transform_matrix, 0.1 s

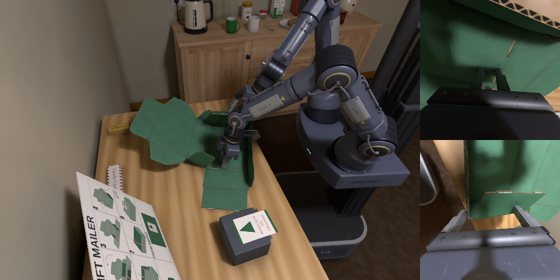R 445 -71 102, 43 -7 -90, 90 5 43, 110. L 542 121 17, 22 0 -98, -4 100 -1, 26. Base. Camera 627 787 758, -4 -73 -68, -100 6 -1
right matrix: -0.016 0.903 0.430 0.445 0.996 0.052 -0.072 -0.071 -0.087 0.427 -0.900 0.102; gripper: 0.110
left matrix: -0.974 -0.039 0.221 0.542 -0.040 0.999 0.002 0.121 -0.221 -0.007 -0.975 0.017; gripper: 0.026
base: 0.000 0.000 0.000

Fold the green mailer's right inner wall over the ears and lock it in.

right matrix: -0.024 0.906 0.423 0.456 0.996 0.056 -0.065 -0.069 -0.082 0.419 -0.904 0.100
left matrix: -0.977 -0.039 0.210 0.540 -0.038 0.999 0.011 0.127 -0.210 0.003 -0.978 0.002; gripper: 0.027
